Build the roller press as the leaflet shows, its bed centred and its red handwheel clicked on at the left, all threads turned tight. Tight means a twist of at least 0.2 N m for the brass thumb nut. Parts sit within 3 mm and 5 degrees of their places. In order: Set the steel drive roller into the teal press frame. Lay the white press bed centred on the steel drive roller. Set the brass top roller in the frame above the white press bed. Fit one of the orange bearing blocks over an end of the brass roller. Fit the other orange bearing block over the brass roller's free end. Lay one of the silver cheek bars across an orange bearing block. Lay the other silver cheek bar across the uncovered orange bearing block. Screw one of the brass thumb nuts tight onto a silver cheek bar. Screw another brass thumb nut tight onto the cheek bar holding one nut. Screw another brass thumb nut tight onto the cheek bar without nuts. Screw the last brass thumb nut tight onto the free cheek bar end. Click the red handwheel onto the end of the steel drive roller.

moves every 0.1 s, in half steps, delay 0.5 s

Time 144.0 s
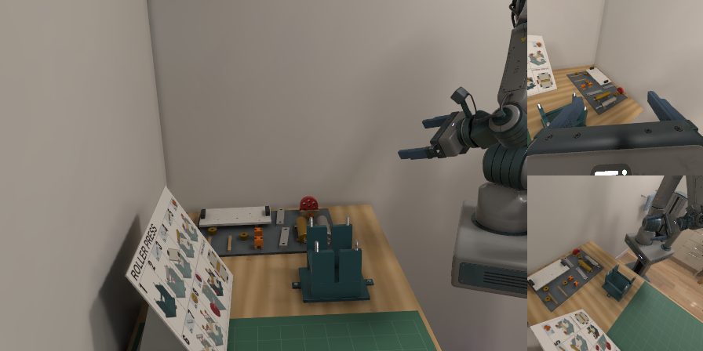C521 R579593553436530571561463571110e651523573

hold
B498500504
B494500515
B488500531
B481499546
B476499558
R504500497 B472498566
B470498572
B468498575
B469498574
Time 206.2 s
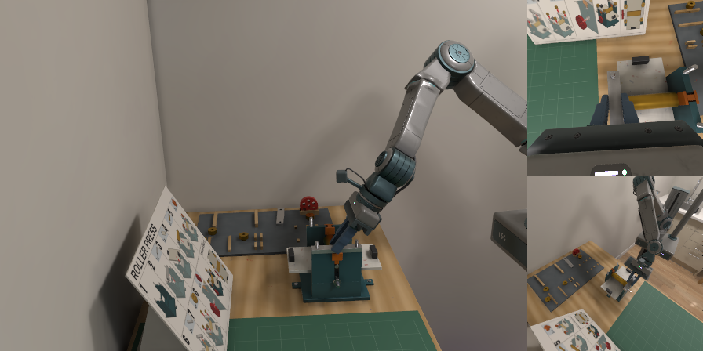C521 R532651530443582498497500600021e609559594

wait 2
R500486500e504498505
R500470500e511490504
R499448502e521478503
R500436500e527472501
R503444499
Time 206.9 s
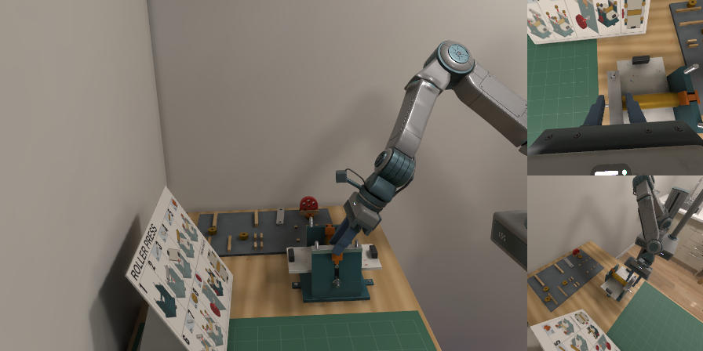C521 R532652530443582498497501600035e609559595

R500460500
R498480499
R500494500
hold
hold
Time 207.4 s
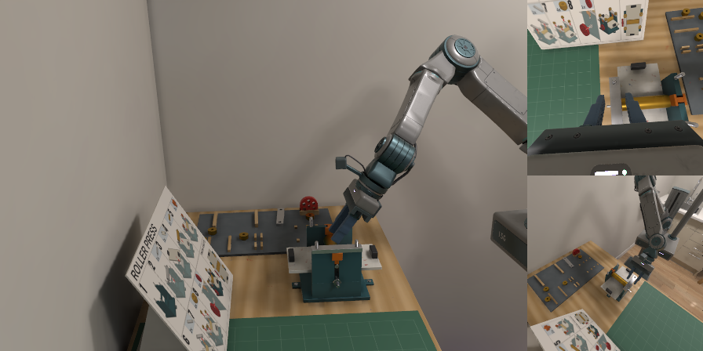C521 R532640530443582498497501600035e615554595

hold
R502500501 B501500500
R504500500 B502500500
R506500501 B504500500
R511500501 B505500500
R512500502 B507500500
R515500501 B508500500
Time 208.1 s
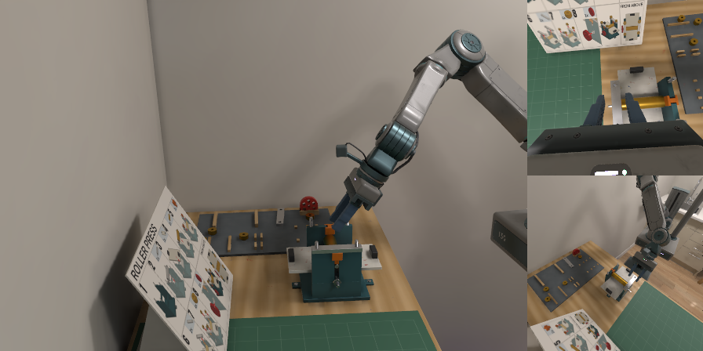C521 R532637530443582498497501600035e616553595

R519500503 B510500500
R521500503 B511500500
R523500504 B512500500
R525500505 B513500500
R527500505 B514500500
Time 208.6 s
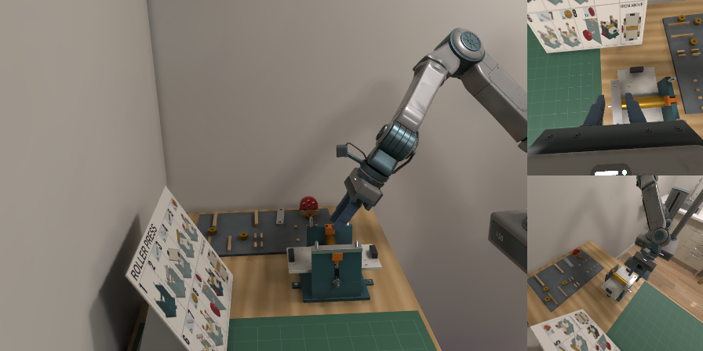C521 R532637530443582498497501600035e615552595

R528500504e516490504 B515500500
R530500503e518490505 B516500501
R531500506e520488504 B516500501
R532500504e522486501 B517500500
R534500505e521486500 B517500500
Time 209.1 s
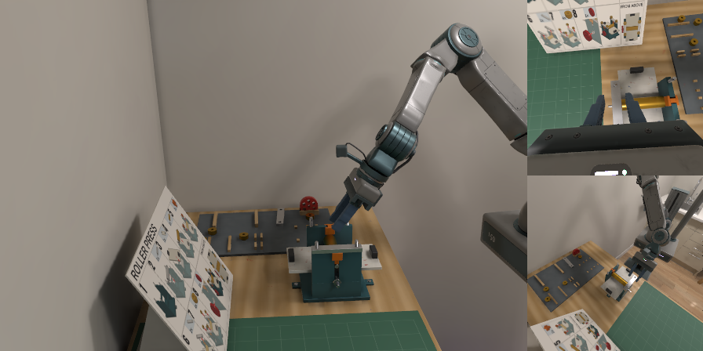C521 R532637530443582498497501600035e613549595

R532500504e521486500 B517500500
R531500506 B517500500
R534500505 B517500500
R531500506 B516500500
R530500503 B516500500
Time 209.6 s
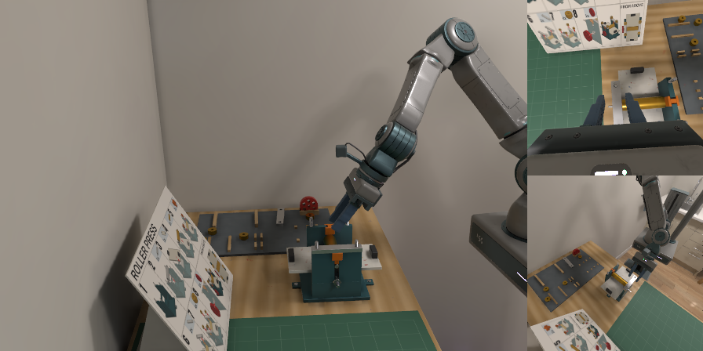C521 R531637530443582498497501600035e609544594

R529500505502500501500 B515500500
R528500504 B515500500
R525500505 B514500500
R525500505e516494504 B513500500
R521500503 B511500500
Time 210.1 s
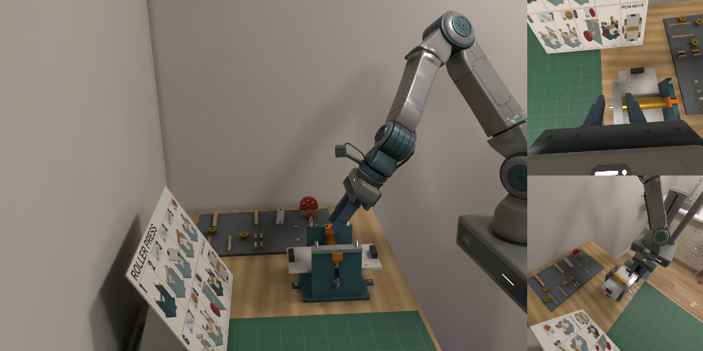C521 R531637530443582498497501600035e607540592

R521500503 B510500501
R517500502 B509500501
R514500503 B508500500
R512500502 B506500500
R509500500 B505500500
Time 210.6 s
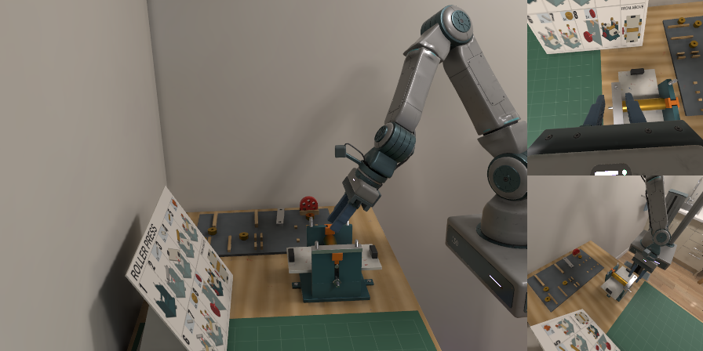C521 R530637530443582498497500600035e605538591

R506500501 B503500500
hold
hold
hold
hold
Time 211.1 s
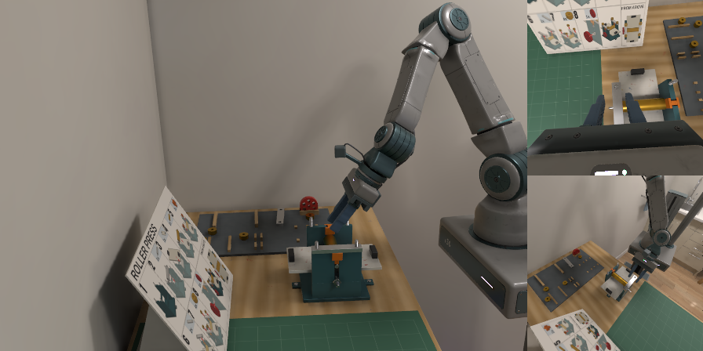C521 R530637530443582498497500600035e604536590

hold
R500498500
Re509506500
Re515512501
Re519518503
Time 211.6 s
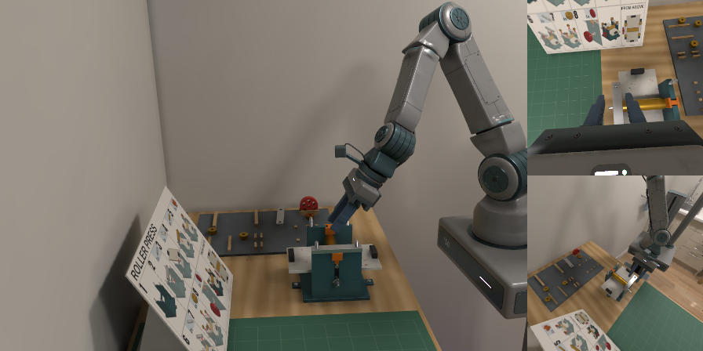C521 R530637530443582498497500600035e604536590

Re520522504
Re523528508
R500498500e521534512
Re519538515
Re518542517
Re515546518
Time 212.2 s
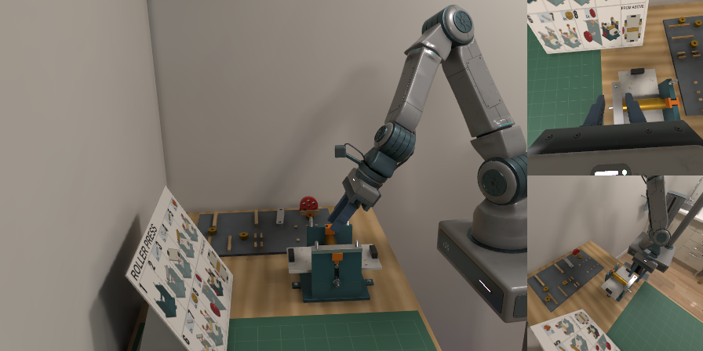C521 R531637530443582498497500600035e607538590

Re514546517
Re511546517
Re509546516
R500500500e508544514
Re508540511
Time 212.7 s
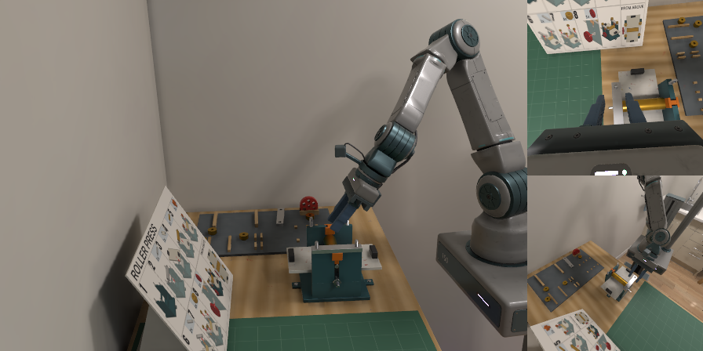C521 R531636530443582498497500600035e613550594

Re504534509
R500502500e503526506
Re503518504
hold
hold
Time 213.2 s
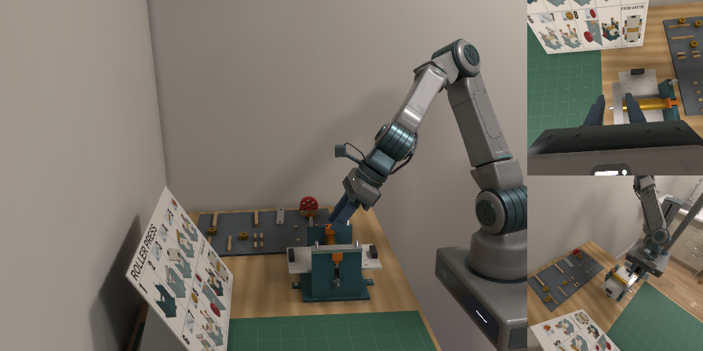C521 R531636530443582498497500600035e615560598

hold
hold
hold
R497498514500504500500
R490494531500510500500
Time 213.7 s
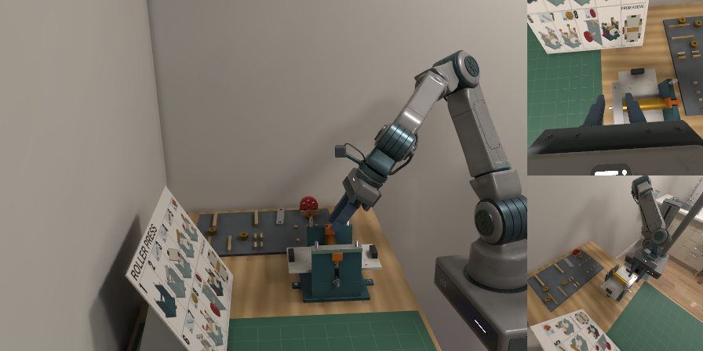C521 R531636530443582498497500600035e616566599

R482492558499516502500
R475492580501524503507
R470496596501530503500
R467500601502534505500
R467506605502540505500
R469512606503544504500
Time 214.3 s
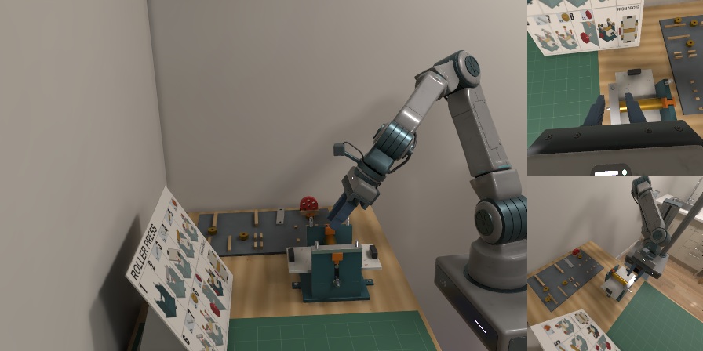C521 R530636533443582500500500600035e617566600

R470518604503546504500
R470522604503548506500
R473526604503552506500e470496472
R474528602504554505500e454508484
R474532602504556505500e439518499
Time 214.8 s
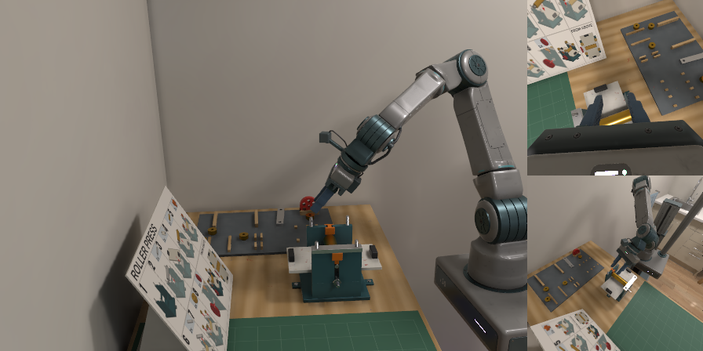C521 R522635558442580516528500596042e622566602

R475536600505556503500e432528511
R474540597505554503500e427538521
R475542596505550503500e428546527
R479544593505548503500e430550528
R479548591506544501500e433554527
